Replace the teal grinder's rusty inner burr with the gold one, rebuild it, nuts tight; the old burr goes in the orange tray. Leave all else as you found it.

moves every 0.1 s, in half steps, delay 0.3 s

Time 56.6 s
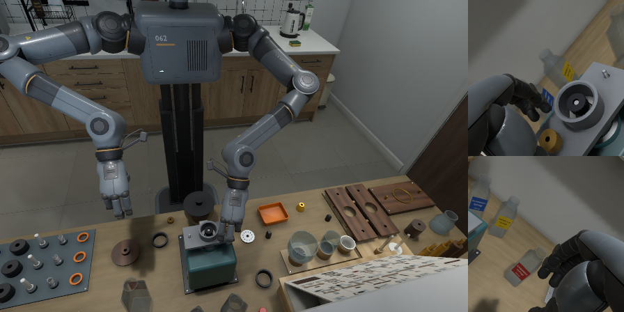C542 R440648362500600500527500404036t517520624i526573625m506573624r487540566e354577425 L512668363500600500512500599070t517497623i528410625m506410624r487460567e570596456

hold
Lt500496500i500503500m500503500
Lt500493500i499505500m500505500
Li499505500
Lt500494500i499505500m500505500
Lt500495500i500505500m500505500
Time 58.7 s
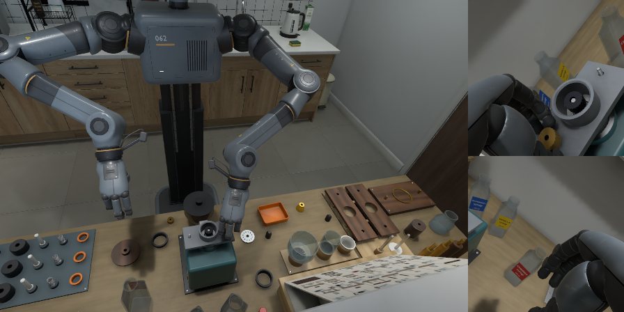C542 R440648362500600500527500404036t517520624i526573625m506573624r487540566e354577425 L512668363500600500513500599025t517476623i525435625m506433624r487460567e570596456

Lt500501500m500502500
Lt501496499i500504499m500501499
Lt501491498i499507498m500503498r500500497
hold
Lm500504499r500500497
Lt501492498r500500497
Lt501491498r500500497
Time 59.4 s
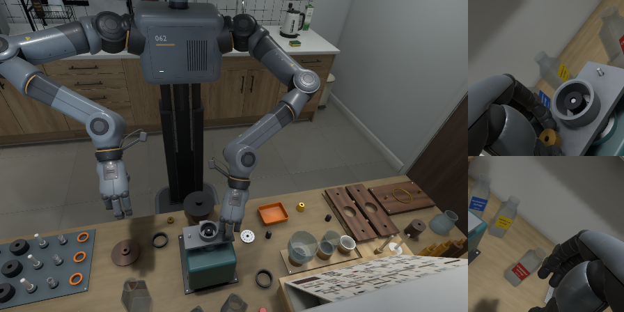C542 R440648362500600500527500404036t517520624i526573625m506573624r487540566e354577425 L512668363500600500513500599018t517472623i525439625m506437624r487460565e570596456

Li499507498r500500497
Lr500500497
hold
Lr500499498
L500498502500492500500m500504498r500499498
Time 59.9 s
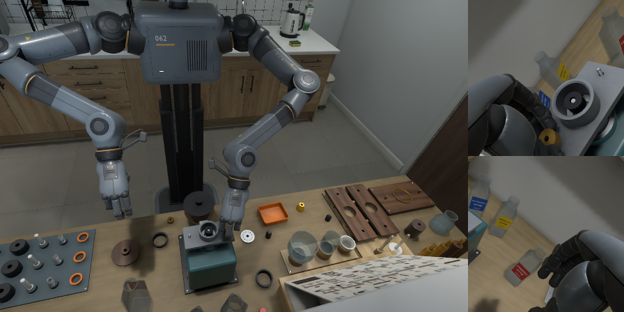C542 R440648362500600500527500404036t517520624i526573625m506573624r487540566e354577425 L512668363500600500513500599017t517472623i525439625m506437624r487460560e570596456

L500498500500454500500
L500498500500414500500t501490497m500505498r500499499e461542482
L500498500500394500500t501488497i499508498
L500498500500396500500r500499499
L500496500500434498500r500499499
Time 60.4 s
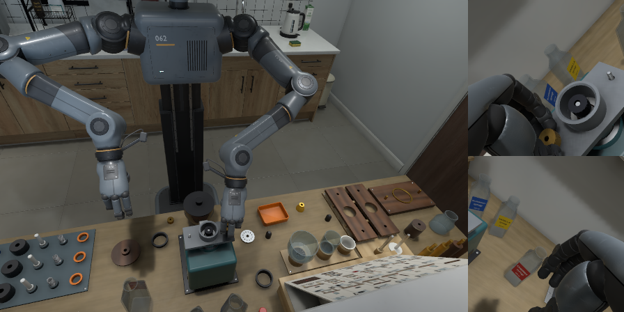C542 R441648362500600500527500404036t517520624i526573625m506573624r487540566e354577425 L512668363499600500481499598017t517471623i525439625m506437624r487459557e566601455

L498492502500476498500e484502486
L500486502e501490494
L500480502
L500472502
L500470500
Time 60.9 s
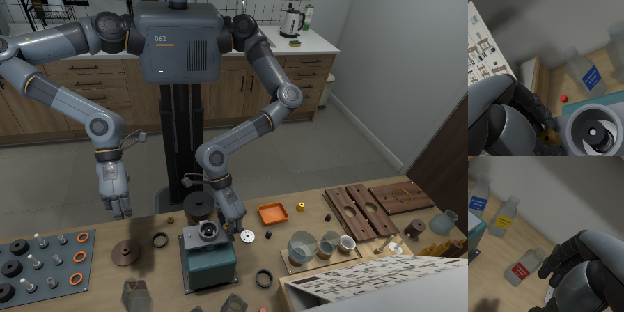C542 R440648362500600500527500404036t517520624i526573625m506573624r487540566e354577425 L512667363500600500436500577017t516471623i525439625m506437624r486457556e557606449

L498480500
hold
hold
L502500500
Rt500498500i500502500m500502500 L501498506
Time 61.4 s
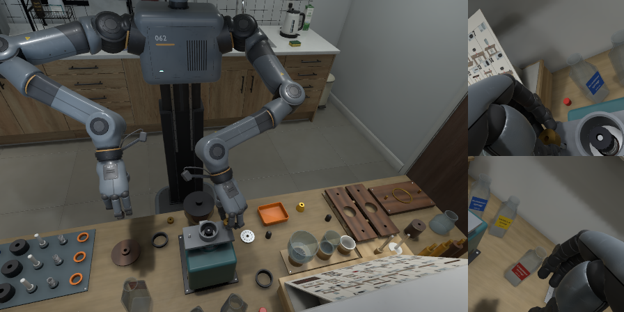C542 R440648362500600500527500404036t517520624i526573625m506573624r487540566e354577425 L512662363500600500436500577017t516471623i525439625m506437624r486457556e558605449

Rt500492500i501507500m500508500 L497498531
R504500499t500487500i501513500m500513500 L495500559
R528504500t500484500i501515500m500515500 L495504586500502500500e539508542
R556510497m500511500 L498510604500504500500e544506550
R582514495 L500528605500512500500e544508560
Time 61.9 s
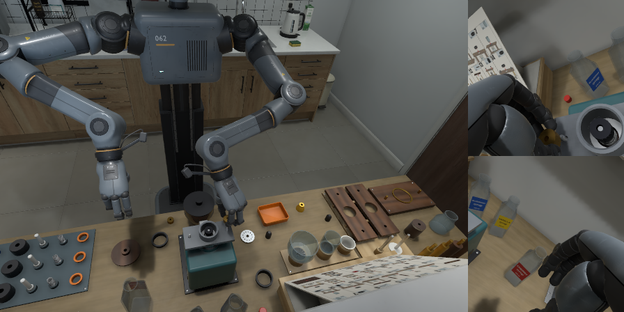C542 R441648362500600500527500404050t517514624i527580625m506580625r487540566e354578425 L511661369500600500436500577017t516471623i525439625m506437624r486457556e561606453

R600516492 L503546599502522500500e543506564
R606518491 L506562588502530500500e541502564
R606520491 L507574580500534500500e536500563
R604518492 L507584570500534500500e527502556
R602518494 L505592560502532500500t503489497i499508497e515508546
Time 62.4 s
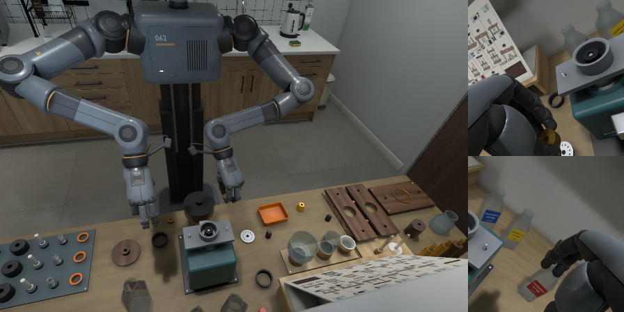C542 R463652361500600500527500404072t517502624i528591625m506591625r487540566e370589413 L511671396500600500449500586017t516471623i525439625m506437624r486457556e572607469

R602518492 L505600546502524500500e501520532
R598518493 L503604530500516500500e489530520
R580516493 L502606514e477540510
R558510495 L501604504e468544503
R530504497 L498584500e470538501
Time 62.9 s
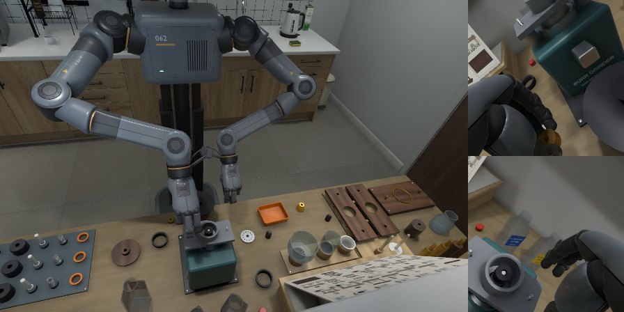C542 R491657359500600500527500404072t517502624i528591625m506591625r487540566e396597405 L512696410501600500472500596017t517472623i525439625m506438624r486457556e575611479

L498558500e478526499
L498538500
L498524500
L500512500
hold
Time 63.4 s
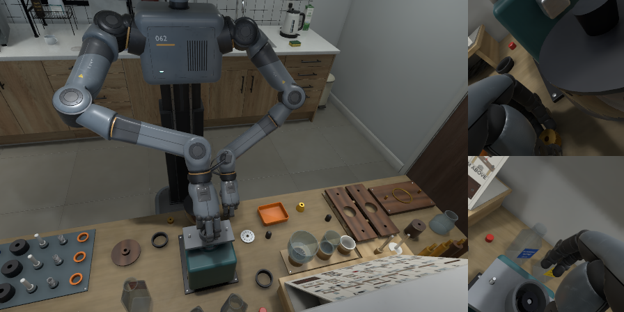C542 R499658358500600500527500404072t517502624i528591625m506591625r487540566e404598404 L512717411500600500473500596017t517472623i525439625m506438624r486457556e567620479

hold
hold
R500518500500502500500
R500538502500504500500
R500542502 Lt501488497
R500534500
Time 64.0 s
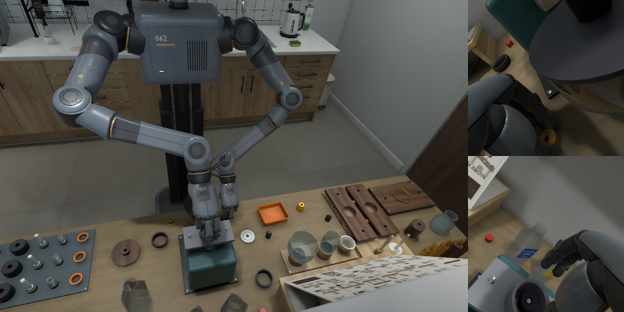C542 R499659358500600500527500404072t517502624i528591625m506591625r487540566e404599404 L512718411500600500473500596017t517472623i525439625m506438624r486457556e567621480

R500520500e504502501
R500508500
hold
hold
Rt500502500i500499500m500497500 Lt501491498i500506498m500503499
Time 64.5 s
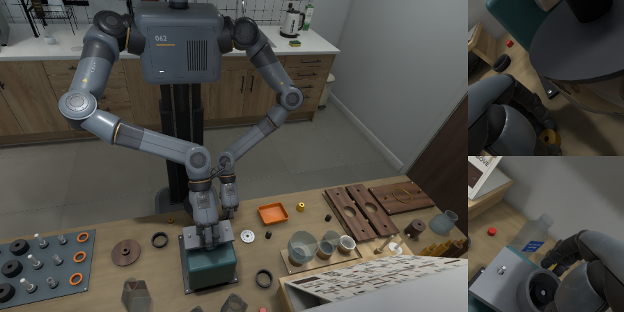C542 R499667358500600500526500403072t517502624i528591625m506591625r487540566e406602406 L512718411500600500473500596017t517472623i525439625m506438624r486457556e567621480

Rt500504500i500497500m500495500 L502500500t500497500i500502500m500501500
Rt500504500m500495500 Lt500501500i500499500m500499500
Rt500504500i500497500m500495500 L500500500t500501500i500499500m500499500
Rt500504500i500497500m500495500 Lt500502500i500498500m500498500
Rt500504500i500497500m500495500 Lt500502500i500498500m500497500
Rt500504500i500497500m500495500 Lt500505500i501493500m500494500r500501502
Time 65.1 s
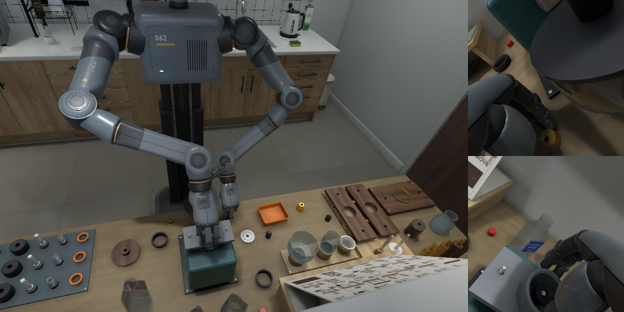C542 R499667358500600500526500403065t517506624i527588625m506586625r487540566e406602406 L512718411500600500473500596019t516473624i525438625m506437624r486457556e567621480

Rt500504500i500497500m500495500 L500498500t501506500i501490500m500492500r500501505
Rt500504500i500496500m500501500 L500486500t501504500r500502507
Rt500499500m500501500 L500470500r500502506
Ri500496500 L500452500r500501505
Ri500495500 L500438500e526470498
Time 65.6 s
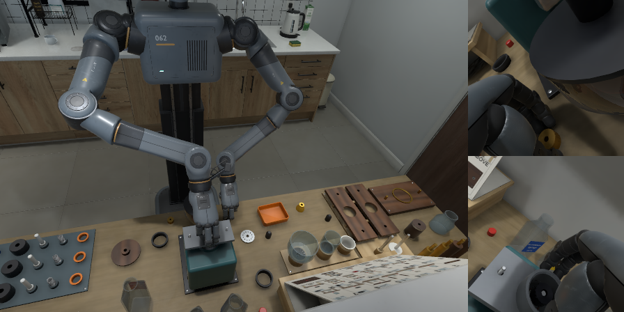C542 R499667358500600500526500403055t517510624i527584625m506581625r487540566e406602406 L512718411500600500473500596033t517479624i526429625m506429624r487458559e567621480

Rt500503500i500499500m500498500 L500420500r500500502e532460497
Rt501511499i500496499m500495499r500500498 L502406500e535454501
Rt501519498i500493499m500491498r500500497 L509400494r500500501e535450503
Rt501520498i499491499m500491498 L520402489e535444505
Rt501521497i499489499m500489498r500500497 L537408480e535436507
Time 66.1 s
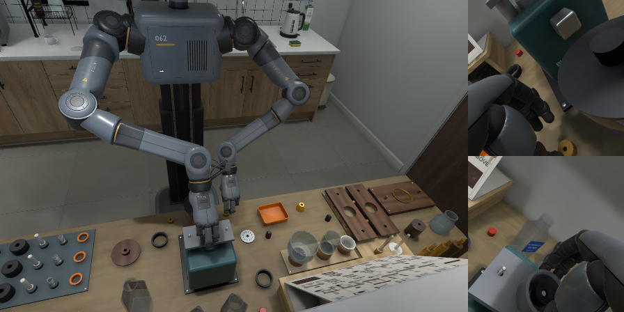C542 R499667358500600500526500403054t517510624i527580625m506581625r487540566e406602406 L512701411500600500473500596036t517480624i526427625m506427624r487460566e575612480

Rr500500497 L551416474e534434511
L558424469e532430513
Rr500500497 L563426466
L565426463
L565426465
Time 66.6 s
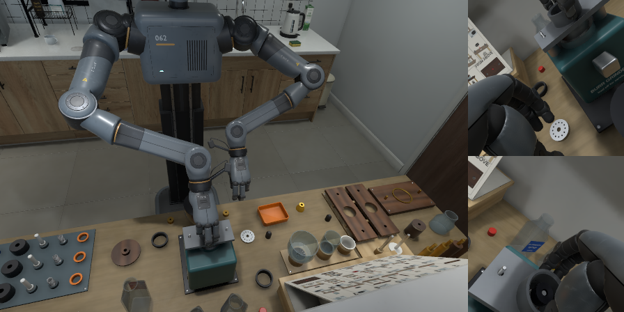C542 R499668358500600500526500403051t517513624i527579625m506580625r487540561e406602406 L522676406500600500473500596036t517480624i526427625m506427624r487460567e584595483

Rr500501498 L563428466
L560432468
L551442474
Rr500501499 L536458482
L519478491
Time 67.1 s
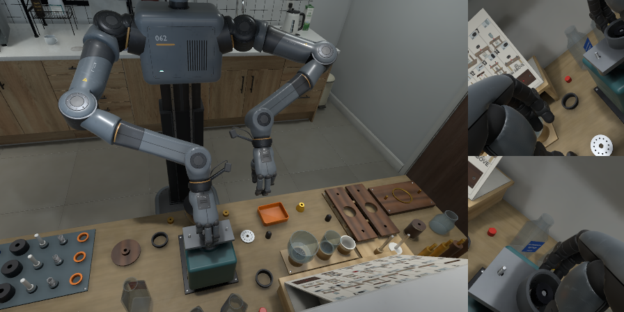C542 R499668358500600500526500403051t517513624i527579625m506580625r487541558e406602406 L540656397500600500473500596036t517480624i526427625m506427624r487460567e588578488

hold
L500498498500500500500
L500500500
R498498500 Lt500502500i500498499m500497500
R498490500 Lt500508500i501492499m500492500
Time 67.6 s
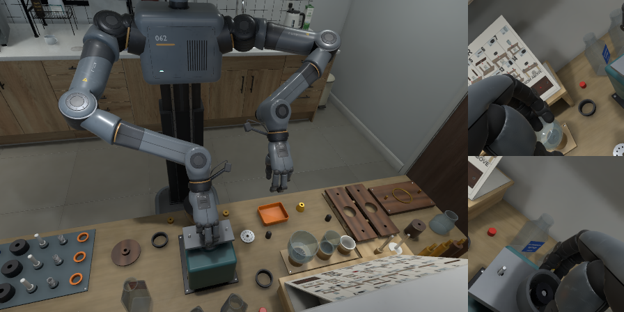C542 R499668358500600500526500403051t517513624i527579625m506580625r487542557e406602406 L546649393500600500473500596036t517480624i526427625m506427624r487460567e589573489

R500480500 Lt500513500i501487500m500487500
R500470500 Lt500514500i501486500m500486500
R498464500 Lt500510500
R500460500
R500460500
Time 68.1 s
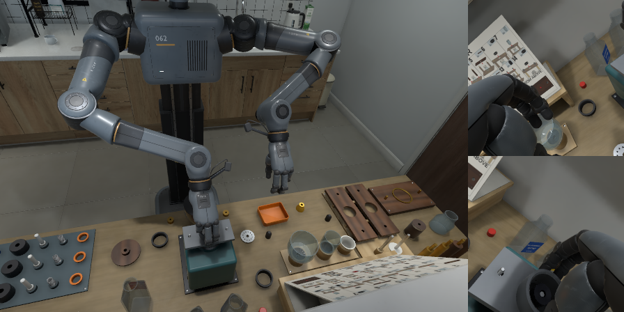C542 R499665358500600500526500403051t517513624i527580625m506580625r487542557e405601405 L546649393500600500473500596056t517489624i527417625m506417624r487460567e589573489

R500464500
R496468503
R477474508e475484496
R454478515e452484502 L496500499e499496494
R425486524e425488512 L475504484
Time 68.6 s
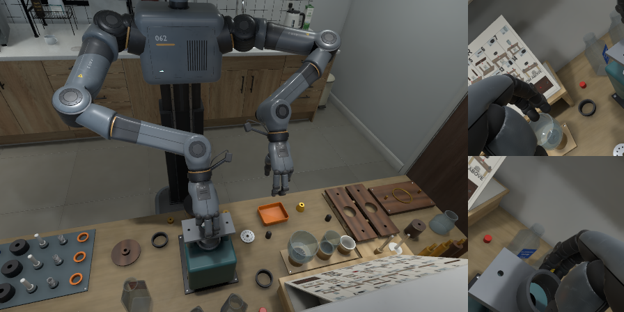C542 R499656358500600500526500403051t516513624i527580625m506580625r487542557e403597404 L546649393500600500473500596070t517496624i527411624m506410624r487460567e589573489

R404494531e406490523 L450508467
R394500531e401484530 L428514453
R396498531e403480538 L416516444
R398502532e406476545 L414518441
R400506534e411472551 L414516441
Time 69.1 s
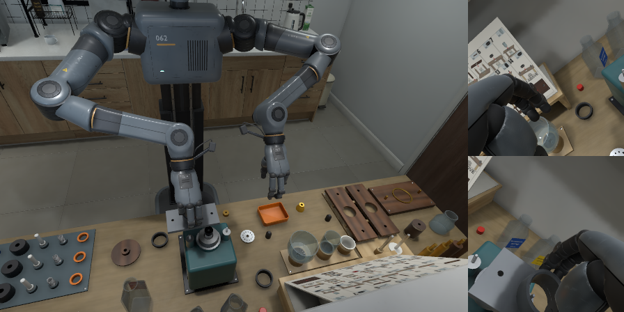C542 R481652364500600499526499403051t516513624i527579625m506580625r487542557e383594408 L539650388500600500473500596070t517496624i527411624m506410624r487460567e586579479

R403520538e418472556 L414516443
R407534539e428476558 L414518443
R415550540e442484556 L414516443
R425564540 L416516444
R436574541 L432514454
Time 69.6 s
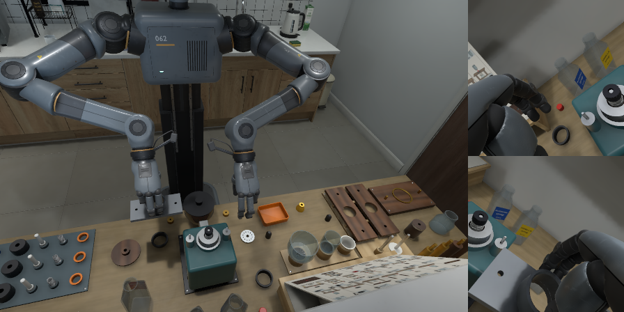C542 R454656373500600499526499403051t516513624i527579625m506580625r487542557e359587422 L516655372500600501473499596070t517496624i527410624m506410624r487460567e572591456

R441578540502498500500 L452510467
R447584539 L477504483
R453588536
R464592528e499536520
R475598518e510548513 L502500502
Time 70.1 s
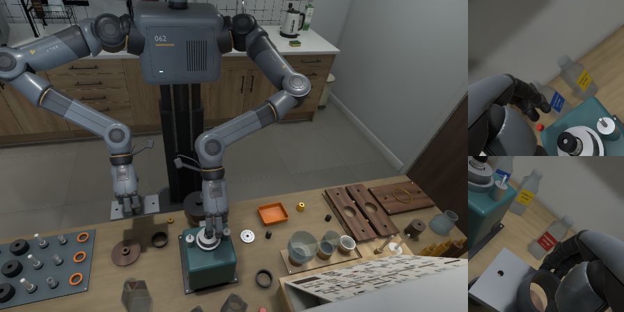C542 R434675383500600500527500404051t516513624i527579625m506580625r487542557e350589434 L498659359500600501473500596070t517496624i527410624m506410624r487460567e558596444

R487602510e520562509
R494598503e526566508
R500576500e523550504
R500554502e519536503
R500534502
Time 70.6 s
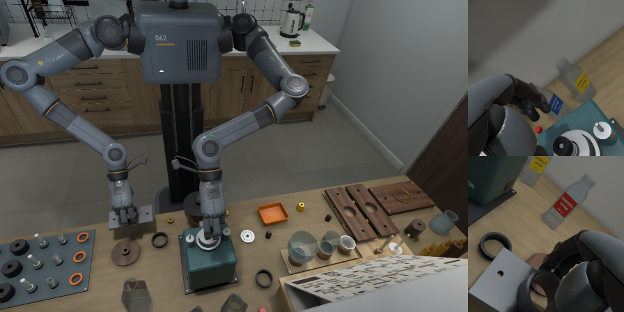C542 R427702388500600500527500404051t516513624i527579625m506580625r487542557e353603438 L498659359500600500473500596070t517496624i527410624m506410624r487460567e558596444

R500522502
R500510500
hold
hold
R500502500500500500500t502515498i499492499m500492498r500501500 L508514489
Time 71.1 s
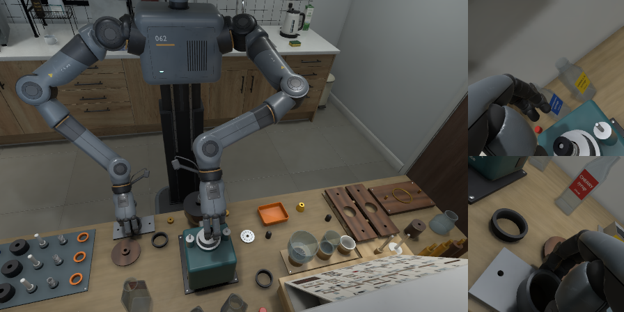C542 R427714388500600500527500404051t516513624i526579625m506580625r487542557e356610439 L498659359500600500473500596070t517496624i527410624m506410624r487460567e558596444

R500500500t501505500i500497500m500497500 L515530479e493504497
Rt500499500i500501500m500501500r500499500 L514540475
Rt500499500i500502500r500499500 L508538474
Rt500499500i500502500m500502500 L504526473
Rt500498500i500502500m500503500 L500508474
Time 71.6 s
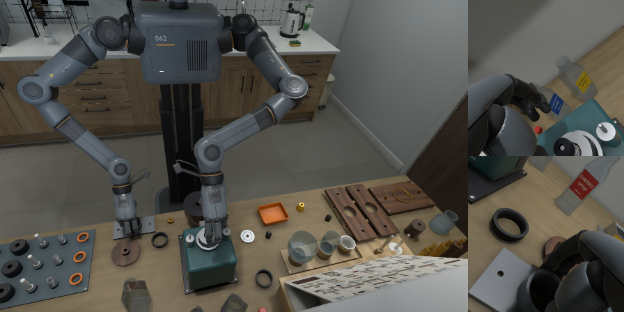C542 R427714388500600500527500404052t516511624i527580625m506580625r486543557e356610439 L500663356500600500473500596070t517496624i527410624m506410624r487460567e556597444

Rt500495500i501506500m500506500r500500502 L494500477
R500498498t500492500i501509500m500509500r500499505 L489500480t502493500
R500488498r500498506 L490500477t502491501
R499474496r500499506 L498500474t501489501
R501454496t501499500r500500505 L508500474500500500500t500489500
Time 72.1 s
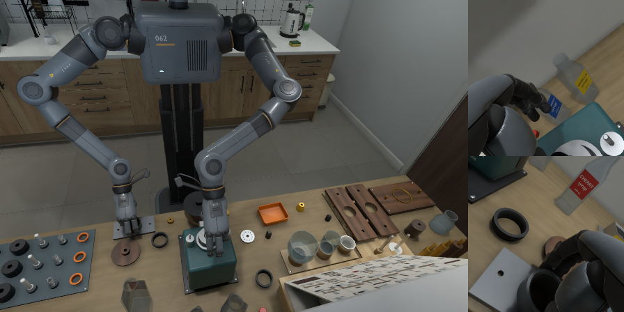C542 R427714389500600500527500404062t516507624i527585625m506586625r487542558e356610439 L500668351500600500473500596077t515504623i527410624m506410624r487460567e551599441

R502436498 L517498481t498488500
R502416500e476442492 L523498490t497491500
R504400497r500500501e476430490 L526498498t496495500
R508396485e482430487 L527500506t495498500
R513400470 L520500513t496502500
